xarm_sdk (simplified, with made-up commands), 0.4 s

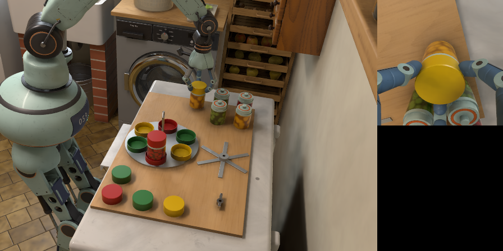R 481 192 105, 0 0 -100, 76 65 0, 51, tips 0 -32 145, 27 17 146, -31 18 146. Base. Camera 631 -1138 885, -11 80 -59, 98 18 8
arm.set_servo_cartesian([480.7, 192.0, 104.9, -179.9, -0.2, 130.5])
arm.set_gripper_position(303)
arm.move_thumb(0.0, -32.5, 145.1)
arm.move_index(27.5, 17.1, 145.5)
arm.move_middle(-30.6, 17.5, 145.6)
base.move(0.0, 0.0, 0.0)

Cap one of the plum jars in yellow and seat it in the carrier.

arm.set_servo_cartesian([480.1, 109.4, 131.4, -180.1, -0.2, 136.5])
arm.set_gripper_position(216)
arm.move_thumb(0.0, 3.1, 127.1)
arm.move_index(-13.9, -8.2, 115.4)
arm.move_middle(13.0, -8.0, 116.3)
